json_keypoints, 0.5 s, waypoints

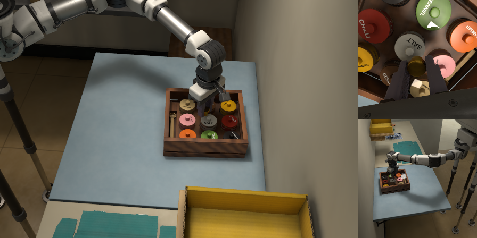R 818 -131 95, 0 0 -100, -79 -62 0, 25. Base. Camera 624 -968 1026, 9 65 -75, 99 -11 2
{"arm": {"points": [818.0, -130.7, 215.0, 835.5, -117.2, 94.9, 800.0, -144.9, 95.1]}, "base": [0.0, 0.0, 0.000]}

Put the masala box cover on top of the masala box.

{"arm": {"points": [817.4, -131.0, 208.7, 830.4, -120.7, 88.6, 803.0, -142.2, 88.8]}}
